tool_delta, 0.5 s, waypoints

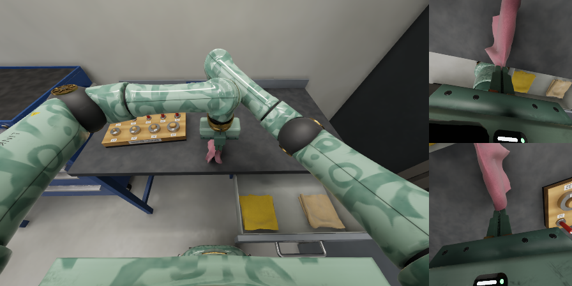R 9 395 424, 0 100 1, -100 0 -1, 2. L 14 396 295, -1 100 8, 100 1 -1, 2. Base. Head 0 52. Camera 1343, 0 79 62, 100 0 0

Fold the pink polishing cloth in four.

R501450530500501500498 L498550529499500500499 B500500500
